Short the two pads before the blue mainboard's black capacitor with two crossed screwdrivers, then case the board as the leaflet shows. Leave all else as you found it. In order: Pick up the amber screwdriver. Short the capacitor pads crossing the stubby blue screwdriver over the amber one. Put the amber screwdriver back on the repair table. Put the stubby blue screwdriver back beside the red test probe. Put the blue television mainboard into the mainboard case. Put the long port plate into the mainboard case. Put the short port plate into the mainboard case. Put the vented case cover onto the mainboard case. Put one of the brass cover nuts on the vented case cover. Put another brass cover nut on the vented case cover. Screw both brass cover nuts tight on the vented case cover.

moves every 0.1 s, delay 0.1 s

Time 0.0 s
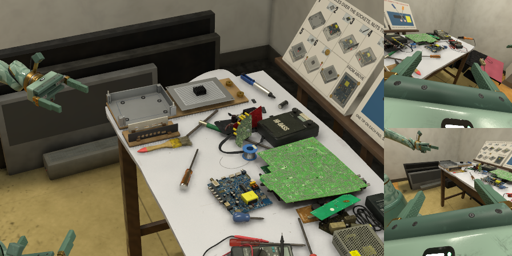C534 R420746507517507598595472486110e368686471 L415738638585508448448502415110e304702662

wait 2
L503499499498499501500
L507498497495498501500
L512497495492496502500e507504498
L516496493489495504500e509504499
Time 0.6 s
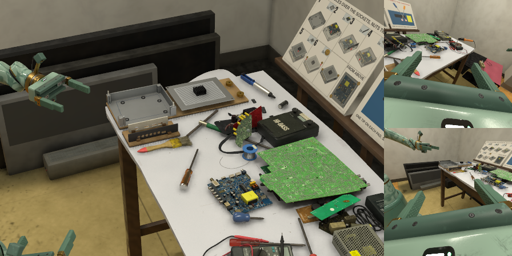C534 R420746507517507598595472486110e369686472 L417738637586506450450497414110e305703661

L520496492486494506500e511506498
L524495489483493507500e514508496
L526496486480492508500e517509495
L529496483477491510500e519509494
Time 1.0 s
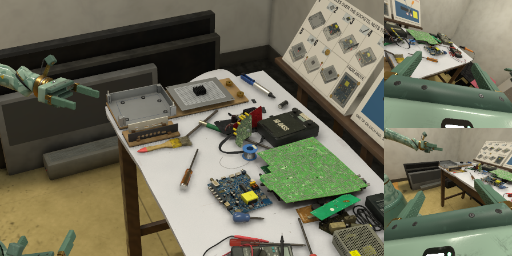C534 R420746507517507598595472486110e369686472 L427736633590503457459474413110e310705660

L530498479474492513500e522509493
L530499474472493515500e525509492
L529501468470493518500e527508492
L527503461469494521500
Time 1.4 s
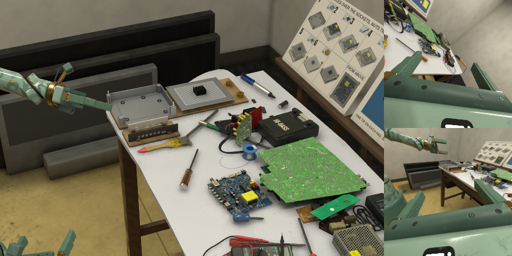C534 R420746507517507598595472486110e369686471 L440735623594507466478435427110e320709657

L524505454468496524500
L518508447469497527500
L511510442471499530500
L504512442475500533500e539501495
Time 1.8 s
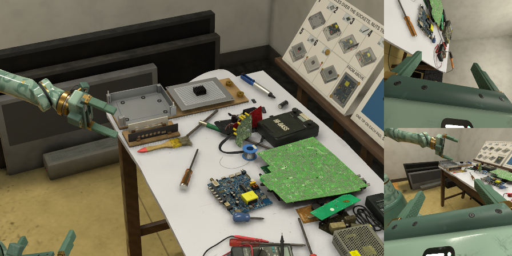C534 R420746507517507598595472486110e369686472 L449738602590525465512407465110e333712652

L498516449482500534500e542498499
L494521462489500535500e543495502
L492522476494498535500e545492505
L492516487496494535500e546488507
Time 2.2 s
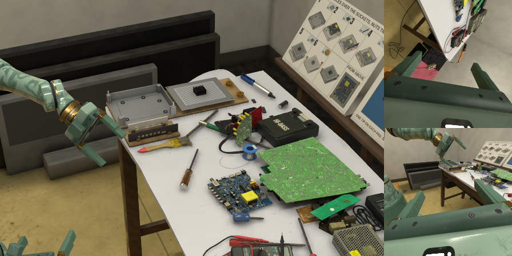C534 R420746507517507598595472486110e369686472 L448746582570556456558419488110e350712650

L493506494495489533500e545485507
L493497496495485530500e541484506
L490492495496483527500e538483504
L483491493499484525500e537481502
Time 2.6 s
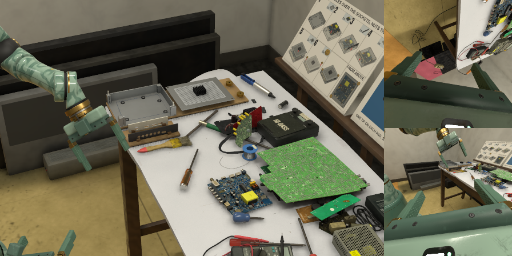C534 R420746507517507598595472486110e369686472 L445748579546580462588453507110e368707652

L470496490507490522500e538478501
L457505492515500518500e537477499
L451512501520508514500e532477499
L453515514523510511500e528477499
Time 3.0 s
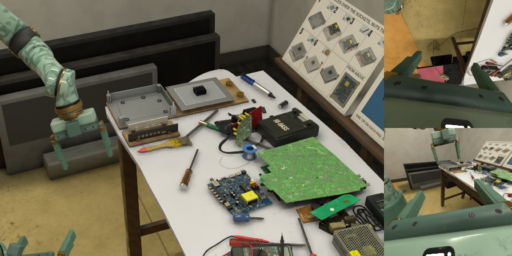C534 R420746507517507598595472486110e368686471 L430748575523595477597479511110e383698652

L459515527525509509500e526477499
L467513538526508506500e524477500
L475509544527508504500e523476499
L483503546527508502500e522475496
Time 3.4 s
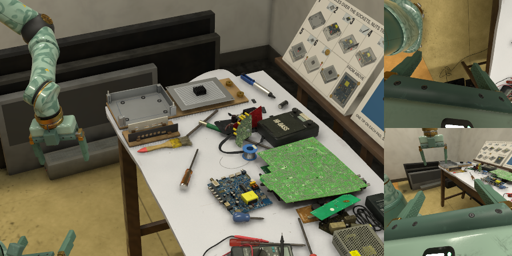C534 R420746507517507598595472486110e369686472 L414754588513599511599488492110e393689652

L491496543525509500500e522473493
L498489539524510499500e522472491
L504484537523511498500e520472489
L508482535522510497500e518473489
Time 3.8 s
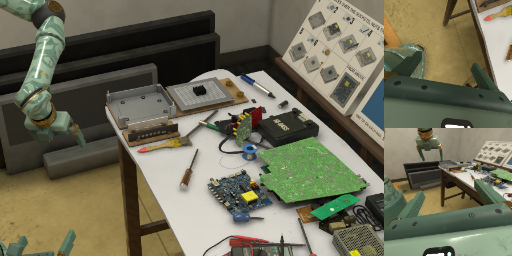C534 R420746507517507598595472486110e369686472 L411751606518588543597492475110e403678651

L510481534521508497500e515474489
L511480532519507497500e513476490
L512480529517506497500e511477492
L512482526515505497500
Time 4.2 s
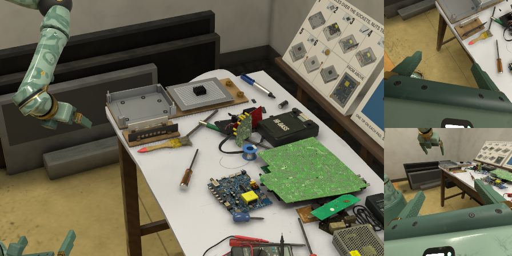C534 R420746507517507598595472486110e369686472 L416743620529572563592496462110e409667647

L510484521513503497500
L508486516510502497500
L506489512507502498500
L504493508505501499500
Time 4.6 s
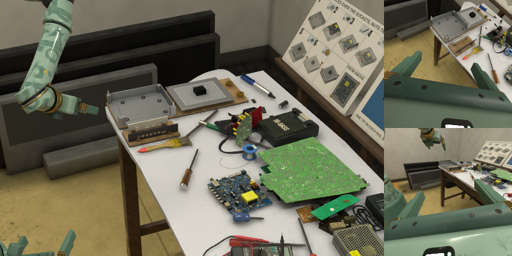C534 R420746507517507598595472486110e369686472 L421736629535559573590499457110e412660645

L501497504
hold
hold
hold
R501497501501501499500
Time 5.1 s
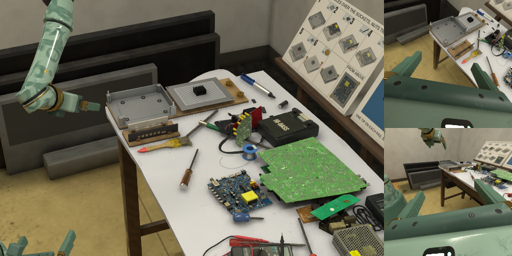C534 R420746507517507598595472486110e369686472 L421735630536556575590500456110e413658644

R506493504502502497500
R513488508505504494500
R521481511508507490500
R527475513510510488500e505498503
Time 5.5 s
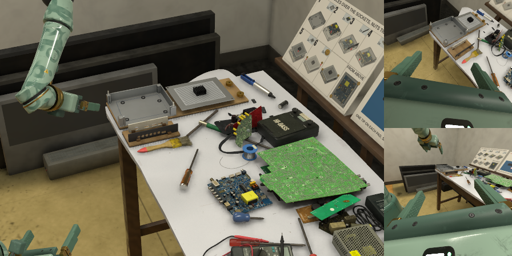C534 R424742509522501598592466480110e369686472 L421735630536556575590500456110e413658644

R533469515512513486500e507496503
R537463514513517484500e507497503
R541458512515520484500e506497504
R543455508516523485500e507497505
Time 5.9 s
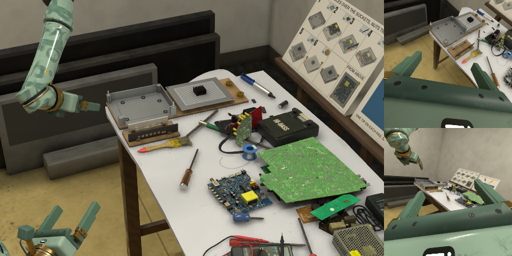C534 R439728515539477589576454455110e371685473 L421735630536556575590500456110e413658644

R545455505516526487500e508497505
R545456500516529490500e509496505
R544461496516531494500e510496506
R542468493516532499500e510496506
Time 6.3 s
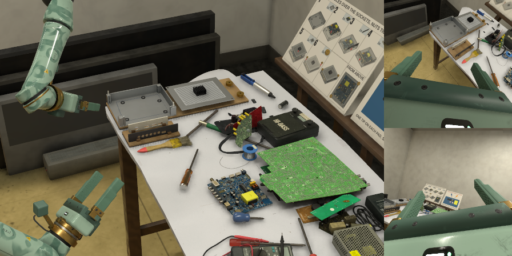C534 R458710517563451560543457420110e375683475 L421735630536556575590500456110e413658644

R539478492514531505500e510497506
R536488494513530511500e511495507
R532499498511527517500e511493507 L500499500
R526509505509522522500e511493507
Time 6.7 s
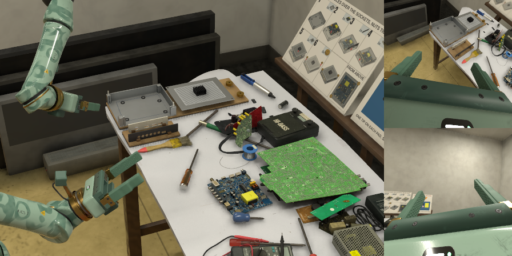C534 R475702514585450517506477403110e379682478 L421735630536556575590500456110e413658644

R519517512508517526500e510493506
R512524521507511528500e511492506
R504528530505506530500e511492506
R496529537503501531500e510491506
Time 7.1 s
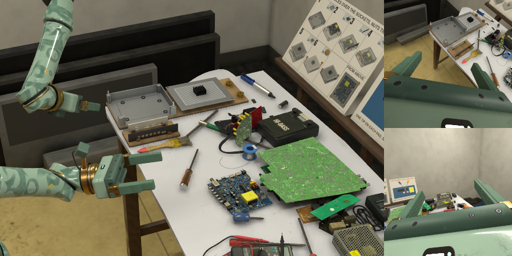C534 R482710520599485493491486401110e384679481 L421735630536556575590500456110e413658644

R489528544503496531500
R482527548502492529500
R476523549502489527500
R472519549501487524500
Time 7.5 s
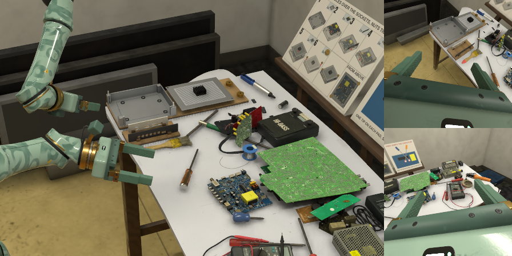C534 R477722539596528500504488401110e388675484 L421735630536556575590500456110e413658644

R470514546501487521500e506494504
R469510542502487518500e505496504
R471507536502487515500e504495502
R475504530501488512500e504495502
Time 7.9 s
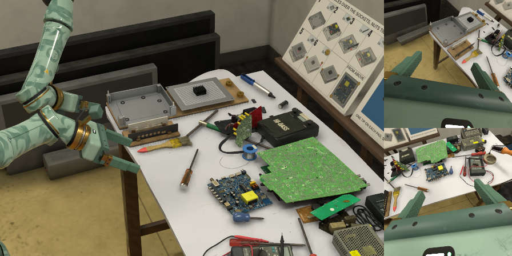C534 R464728558582554518526494403110e391673486 L421735630536556575590500456110e413658644

R479502523501491510500e503496502
R484501516501494507500
R491500509501496504500
R496500504
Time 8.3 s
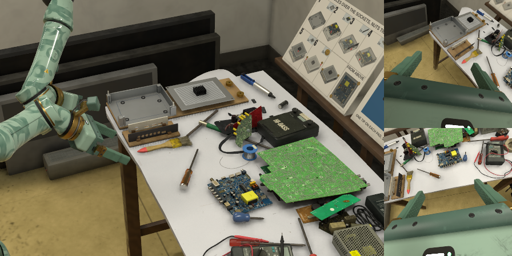C534 R456729567571564529537500407110e392671487 L421735630536556575590500456110e413658644

hold
hold
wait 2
B502499501
B504498501
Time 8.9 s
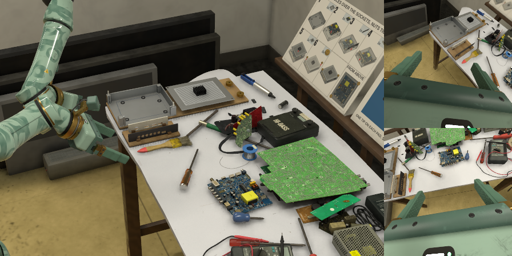C534 R455729568571564530538500408110e392671487 L421735630536556575590500456110e413658644

B506497502
B508496503
B510495504
B512494504
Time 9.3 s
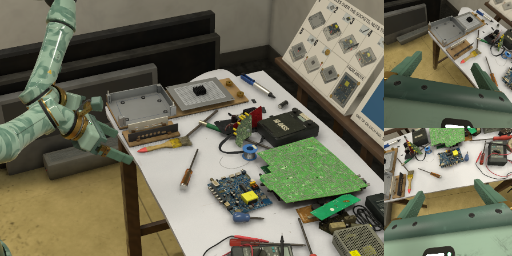C534 R458729567571564530539500408110e395671486 L424735629535556575590500457110e415658643

B515493505
B517492506
B518491507
B520491507
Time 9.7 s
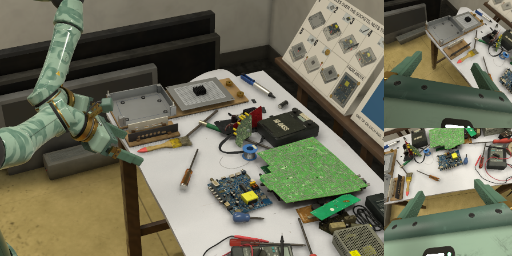C534 R465729566570564531540500409110e403671484 L429735627534556575591500459110e419658641

B521490508
B523489508
B524488509
B526488509
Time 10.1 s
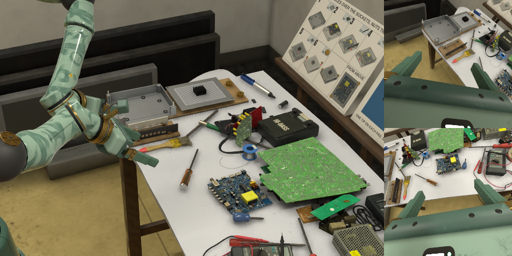C534 R474729564569564533543500409110e413671481 L437735625532556576592500461110e427658638

B527487509
B528487510
B529486511
B529486511
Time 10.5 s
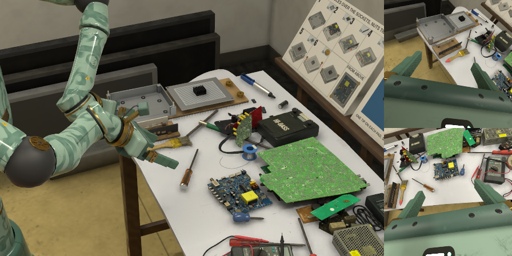C534 R485729562568564535545500411110e427671477 L447735621530556577593500463110e436658635

B529486510
B530486510
B531486511
B531486511
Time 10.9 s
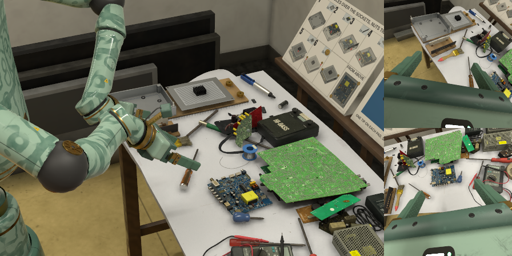C534 R498729560567564537548500412110e442671473 L458735618528556578594500466110e446658632

B530485511
B530485511
R499499499 B530486511
B529486510
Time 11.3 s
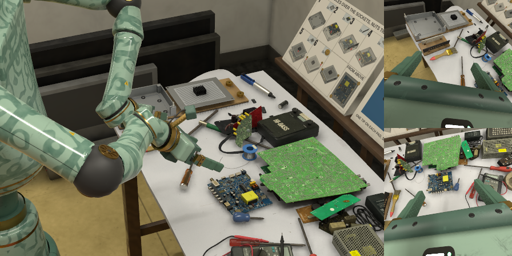C534 R511729559566564539551500414110e458671470 L469735616525556579595500470110e457658629

B528487510
B527487510
B526487509
B525488509
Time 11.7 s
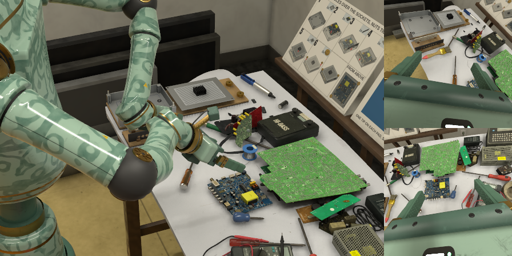C534 R523729558565564541553500415110e473671468 L479735613523556580596500472110e467658626

B524489509
B522490508
B521490507
B519491507
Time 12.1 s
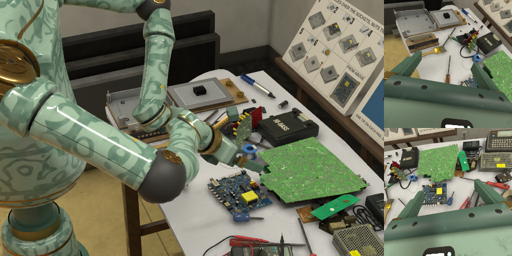C534 R533729557564564543555500417110e486671466 L488735612521556580597500475110e476658624

B517492506
B515492505
B514493505
B512495504
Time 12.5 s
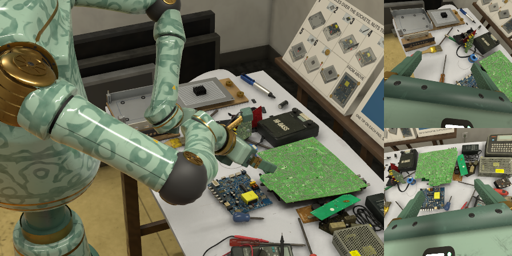C534 R541729557563564544557500418110e495671465 L494735611519556580597500476110e482658623

B509496503
B507496503
B505497502
hold
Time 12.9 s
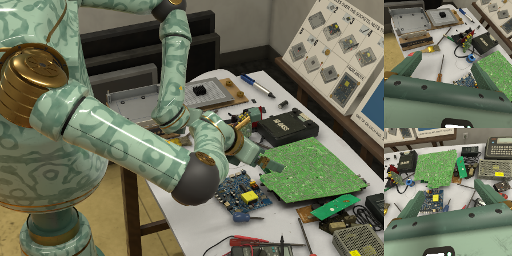C534 R544729557563564544558500418110e501671464 L498735610519556581597500477110e486658622

hold
hold
hold
hold
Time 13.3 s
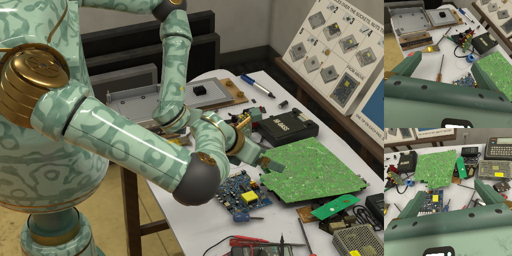C534 R545729557563564544558500418110e501671464 L498735610519556581597500477110e486658622

hold
R500503500 L499503500e503498495
R499508500e500511499 L499508500e508497490
R499515500e500519499 L500514499e510500487
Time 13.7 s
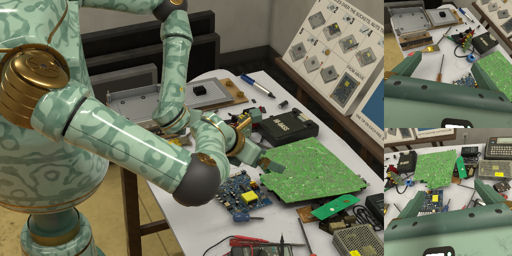C534 R545730557563564544558500418110e501671464 L498736610519556581597500477110e487658621

R500520499e500524499 L500520499e510506486
R500525500e500526500 L500525500e509511486
R499527500e500528500 L499527500e508515488
R499524500e501526499 L500523500e507515490
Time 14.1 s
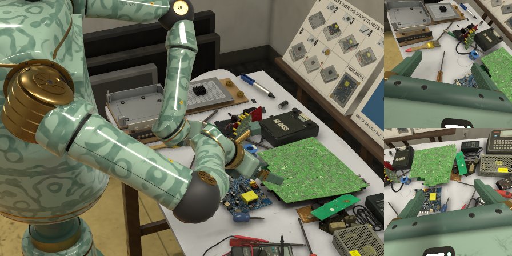C534 R545740557563564544558500418110e501681464 L498746610519556581597500477110e491660615

R500521500e502524499 L500520500e507514492
R500520500e502524499 L500520500e507514493
R500520500e502525499 L499521499e507515492
R500521500e502525499 L499521499500500501500e507515492
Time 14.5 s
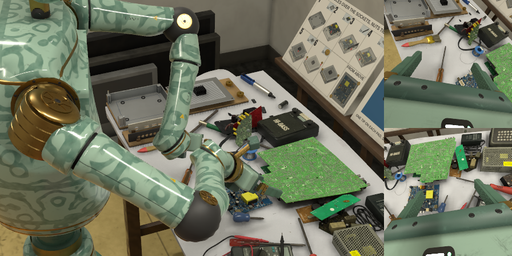C534 R545749557562564544558500418110e502691464 L498755610519556581597500477110e494667612

R500521500e502525499 L499521500e507515492
R499520500e502525499 L500520500e507516493
R499520500e502525499 L500521500e506517494
R500519500e502524499 L499520500e506518496
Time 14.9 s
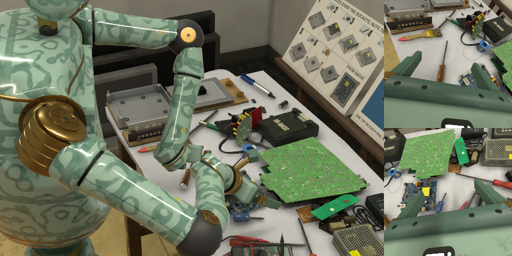C534 R544758557562564544558500418110e503702463 L498764610518556581597501477110e497674608

R500519500e503524499 L500518500e506518498
R500520500e502526499 L500520500e506521500
R500519500e502526498 L500520500e506522500
R500515500e503524498 L500515500500500499500e507517500
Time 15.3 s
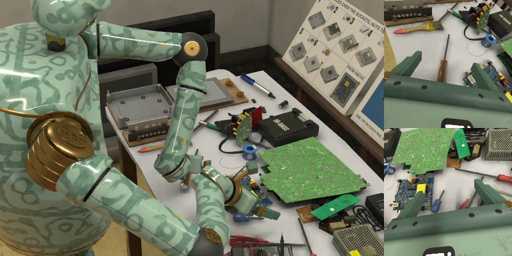C534 R545767557562564544558500418110e504713462 L498773610518556581597501477110e499682607

R500508500e503518498 L500508500e506510500
R499502500 Le503504500
hold
hold
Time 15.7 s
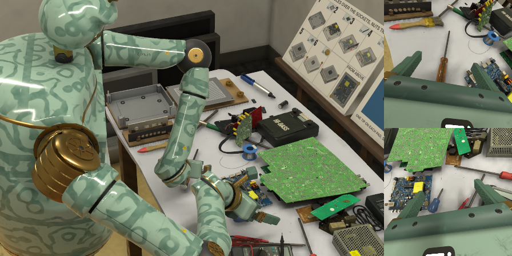C534 R545770557563564544558500418110e505720461 L498776610519556581597500477110e501687607

hold
hold
R500500500500500500460 L498506500500500500460e498510505
R500500500500500500460 L496512500500500500460e495520510
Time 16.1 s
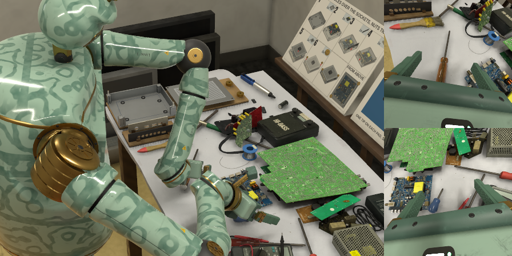C534 R545770557563564544558500418110e505720461 L498776610519556581597500477110e501687607

R500500500500500500460 L496516501500501500460e494525512
R499500500500500500475 L497517501500501500466e493525511
L498517500e492526511
L499516500e491524511
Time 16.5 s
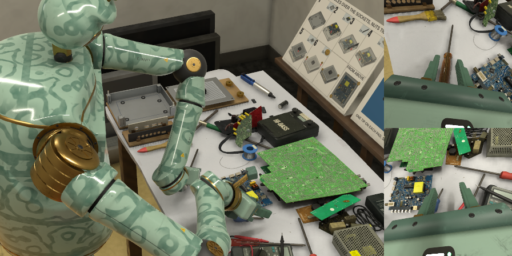C534 R545770557563564544558500418050e505720462 L496783610519556581597501477036e499696611

L499511501e494516507
Le497506503
hold
hold
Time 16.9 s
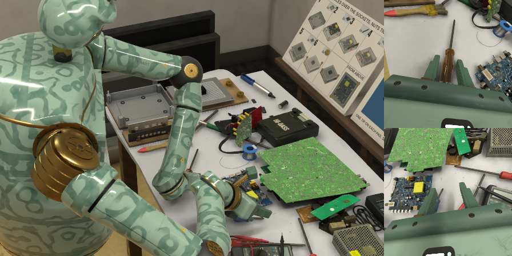C534 R545770557563564544558500418050e505720461 L496787611519556581597500477036e496703614

hold
L500500500500500500464
hold
hold
hold
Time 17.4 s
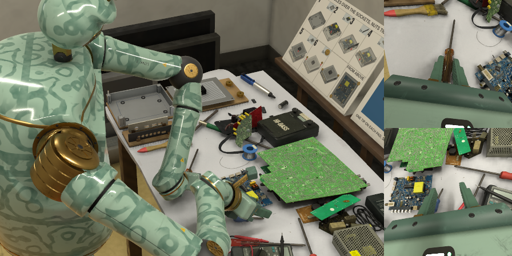C534 R545770557563564544558500418050e504720462 L496787611519556581597500477020e496703614

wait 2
L500478500501502501500e502488508
L502459500501505502500e506473511
L504462501502509505500e506472508
L506476502504513508500e503483504
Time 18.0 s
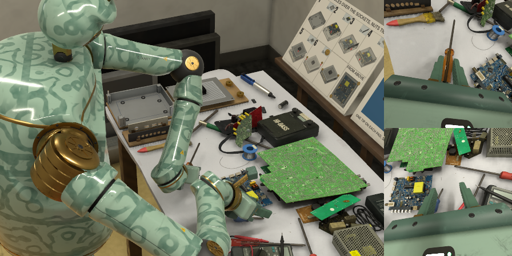C534 R545770557563564544558500418050e504720462 L497779610521556580596502473020e497697617

L507485502505515510500e501491505
L507488501505516510500e500494507
L507490501504517510500
L507492501504516509500
